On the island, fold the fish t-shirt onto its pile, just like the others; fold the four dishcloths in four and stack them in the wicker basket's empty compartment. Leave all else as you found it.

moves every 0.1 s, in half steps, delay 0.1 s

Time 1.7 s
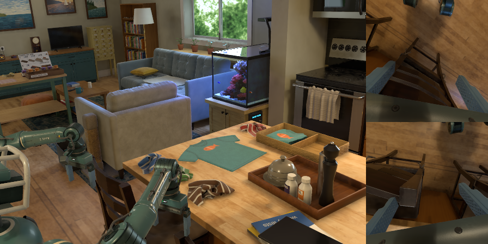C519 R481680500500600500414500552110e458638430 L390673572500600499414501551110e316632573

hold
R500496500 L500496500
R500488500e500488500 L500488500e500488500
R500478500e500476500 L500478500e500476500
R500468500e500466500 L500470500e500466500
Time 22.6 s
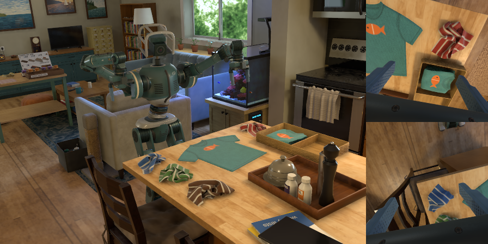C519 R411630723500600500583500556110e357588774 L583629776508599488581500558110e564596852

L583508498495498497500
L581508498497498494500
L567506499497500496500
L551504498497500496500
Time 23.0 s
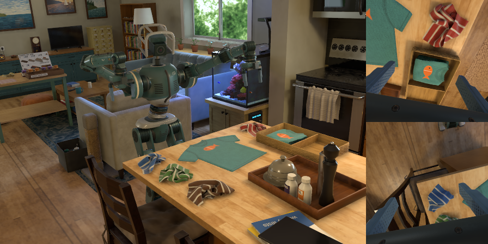C519 R411630723500600500583500556110e357588774 L601630776511598485581500559110e564600847

L538504499e498518478
L526502499498500498500e504528481
L512502500e506522491
hold
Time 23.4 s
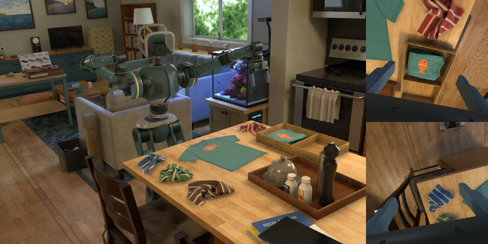C519 R411630723500600500583500556110e357588774 L608631776512598484581500559110e564604843

hold
hold
hold
L499500496498498500500
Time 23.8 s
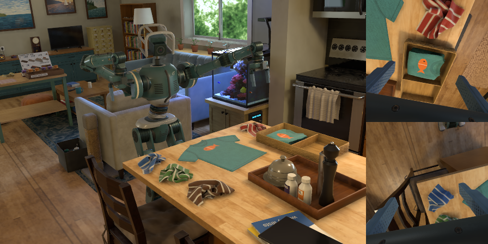C519 R411630723500600500583500556110e357588774 L608631776512598484581500559110e564604843

L496502491496498503500
L490506482491498504500
L486508470487498505500
L482508463481498508500
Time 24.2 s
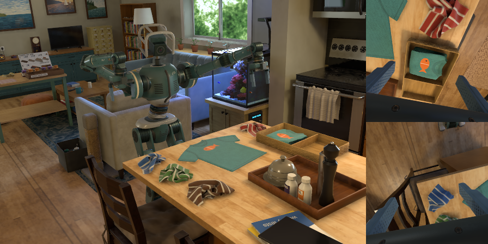C519 R411630723500600500583500556110e357588774 L607632773510597479580505560110e565606844

L475508454478496512500e504506509
L467508447474492515500e506506511
L460504441469490520500e510512510
L453502438467490527500e511514512
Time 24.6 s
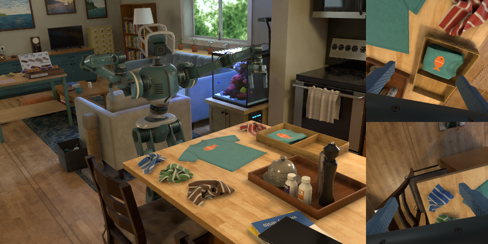C519 R411630723500600500583500556110e357588774 L601633762502592462576523561110e567607845

L445496435465488531500e511512514
L436492435465484538500e513514516
L433484438464482546500e513518516
L429476441464480556500e512520520
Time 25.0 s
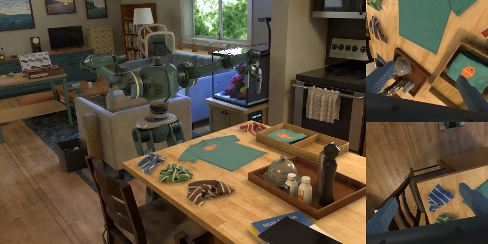C519 R411630723500600500583500556110e357588774 L588632748485577438559557558110e569611848

L428468447466478564500e514518518
L432462454469474571500e514520522
L439456461473472579500e514524522
L449452469477472588500e513522524
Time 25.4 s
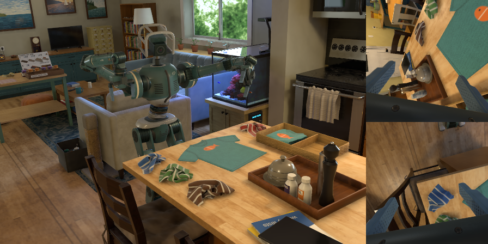C519 R411630723500600500583500556110e357588774 L573625736467547418510588546110e572615852

L461454479482470595500e513522526
L477460488487468600500e514522528
L493468493492468604500e513526524
L510470498497466607500e511520522
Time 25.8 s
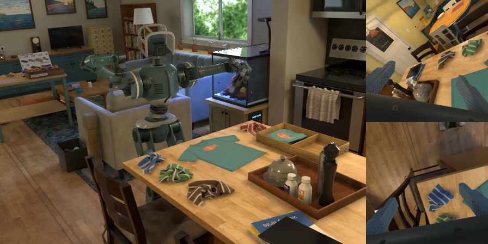C519 R411630723500600500583500556110e357588774 L566616732469510406438573529110e575619858

L529462500496464603500e506506519
L544452504495462597500
L550458506498460592500
L551476512500460594500
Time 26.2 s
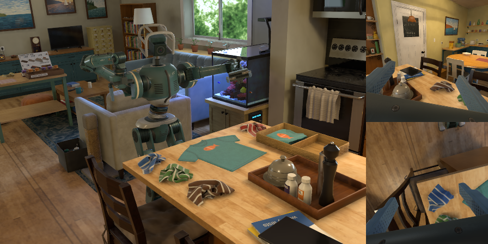C519 R411630723500600500583500556110e357588774 L573608732497492400400506502110e575619861

L540506515505462599500
L519536515511466606500
L497560517515470605500
L480576524520470600500
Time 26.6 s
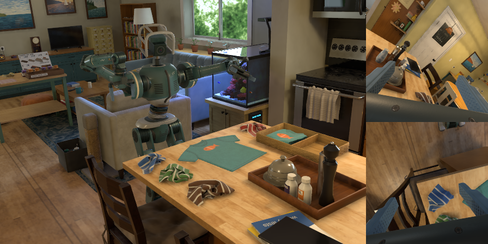C519 R411630723500600500583500556110e357588774 L579611736527507404427436475110e575616862

L466586533525468595500
L453592542530468588500
L443592552536468579500
L435586562538470570500
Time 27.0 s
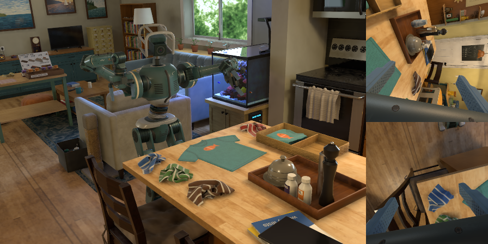C519 R411630723500600500583500556110e357588774 L571631744531546417493414450110e575616860

L430580571541470563500
L430570579543472553500
L429560585545474544500
L435548584544476536500
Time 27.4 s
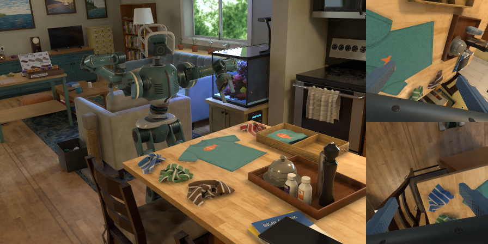C519 R411630723500600500583500556110e357588774 L555647761518580443541441430110e574616859

L441536585543478530500
L447528582541482524500
L454520576538484517500
L463512569533488512500
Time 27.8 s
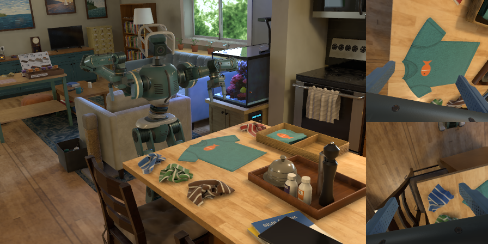C519 R411630723500600500583500556110e357588774 L542655779506596473562475425110e574616858

L469506561528490509500
L476504552524492508500
L481502540520494506500
L488500531515496503500
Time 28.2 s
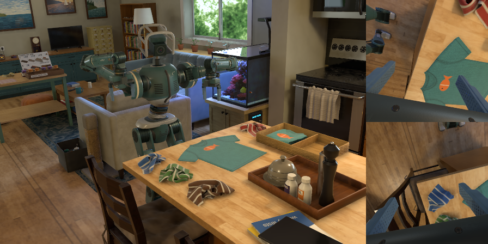C519 R411630723500600500583500556110e357588774 L535656792501600494568495427110e574615858

L494500520510498500500
L496500509
L498500502
hold
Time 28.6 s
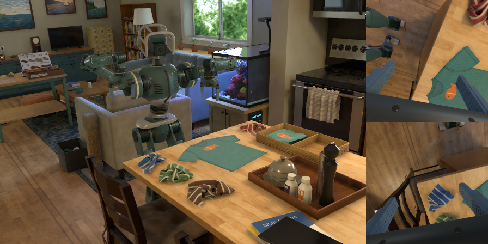C519 R411630723500600500583500556110e357588774 L533656796500600500570500428110e573614857

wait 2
R496500501
R490500500500496498500
R484502499499494496500
R477504498499492494500 L500500500
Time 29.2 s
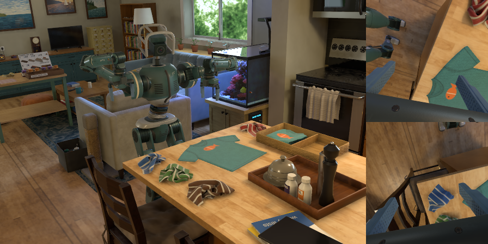C519 R410630723501600500582499557110e355590774 L533656796500600500570500428110e574614857

R473504499499488494500
R471508500499484494500e473530507
R469512498498482492500e471536506
R469516500500480490500e468548502
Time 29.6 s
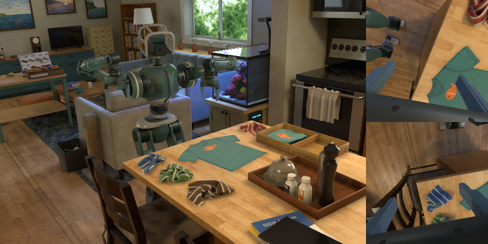C519 R404632723506600499576496565110e349598776 L533656796500600500570500428110e574614858

R473524499500478488500e469558500
R482532500499476486500
R494538499501476485500
R508546498503474483500
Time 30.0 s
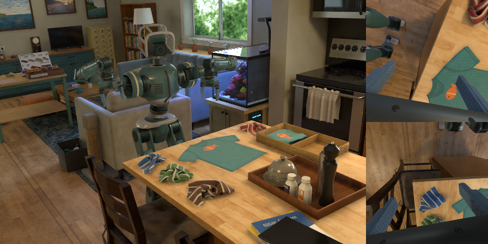C519 R399638723517599501562489578110e343612774 L533656796500600500570500428110e574615858

R524554499505472483500e497578472
R541556500507470482500e507580464
R562556504507468482500e520576457
R579552509507466482500e533572451 Le500502500
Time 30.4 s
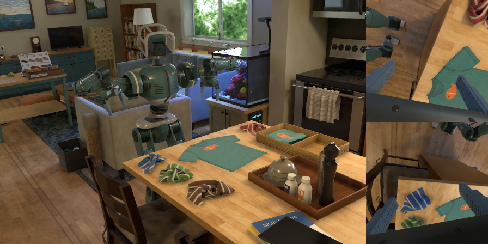C519 R406649723529595510541478588110e344630767 L533656796500600500570499428110e574615858

R594544514505464485500e544564444
R606532520502460487500e557546440
R611524527498458490500e568536440
R611512533495456493500e576522440
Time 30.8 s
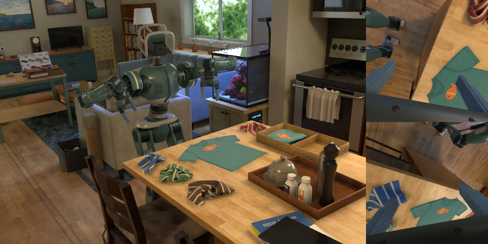C519 R427659727534591522511473595110e357641754 L533656796500600500570500428110e574615857

R610506540493454495500e581504443
R604498543490454500500e580494450
R594494545486456503500e581484456
R585492547483458505500e582472461
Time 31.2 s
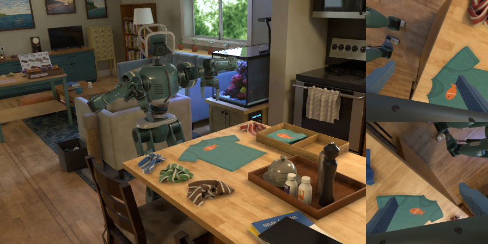C519 R451659736526593527477479595110e375640742 L533656796500600500570499428110e574614857

R572492547481460506500e576462471 Le500504498
R562490545479464508500e571458476
R553492541479468508500e564454485
R543494534480470510500e559454490
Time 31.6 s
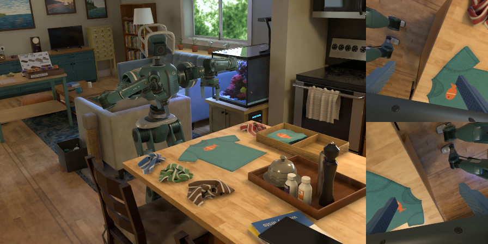C519 R467657746514597519450490586110e392631737 L533656796500600500569500428110e574615857

R534494528482474510500e554456495
R527494523483480509500e545458499
R520496520485484507500e535466501
R515498515487486507500e527470503
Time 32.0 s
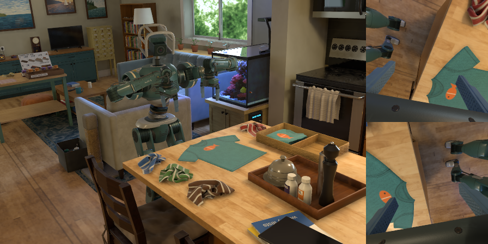C519 R474656752504600507435497576110e402622736 L533656796500600500570499428110e574615857

R510498510491490506500e517476503
R505498505494494503500
R503500504496496501500
hold
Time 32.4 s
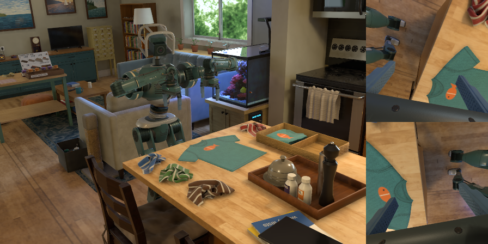C519 R476656754500600500430500572110e405618737 L533656796500600500569500428110e574615857

hold
hold
B508498501
B520495502
